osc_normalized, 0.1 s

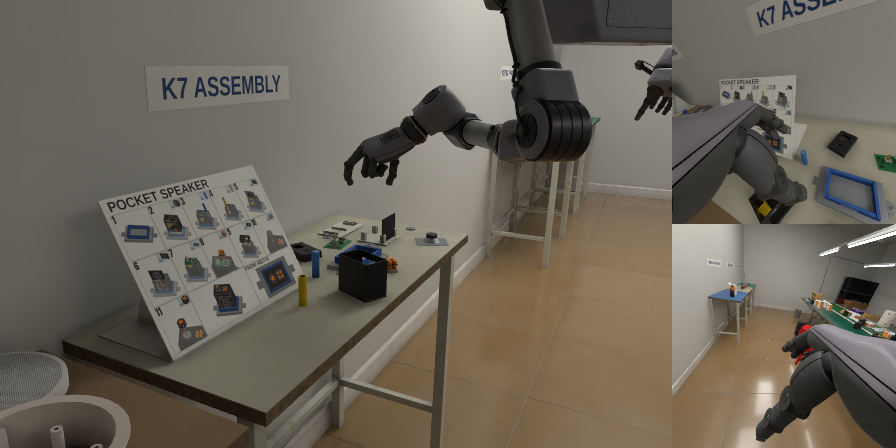R 500 -597 354, 49 1 -87, 38 -90 20, 96, tips 15 -12 123, 26 105 124, 5 106 125, -16 106 122, -40 102 103. L 254 390 246, 40 7 -91, -7 -99 -11, 77, tips 15 -1 124, 25 -93 125, 5 -93 125, -11 -40 66, -27 -38 60. Base. Camera -911 817 491, 92 -28 -27, -29 -96 0

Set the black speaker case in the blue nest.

[0.000, 0.000, 0.000, 0.000, 0.000, 0.000, -1.00, 0.000, 0.000, 0.000, 0.000, 0.000, 0.000, 0.000, 0.000, 0.000, 0.000, 0.000, 0.000, 0.000, 0.000, 0.000, -0.103, 0.032, -0.108, -0.017, -0.018, 0.120, -0.61, 0.000, 0.000, 0.000, 0.000, 0.000, 0.000, 0.000, 0.000, 0.000, 0.000, 0.000, 0.000, 0.000, 0.000, 0.000, 0.000, 0.000, 0.000]
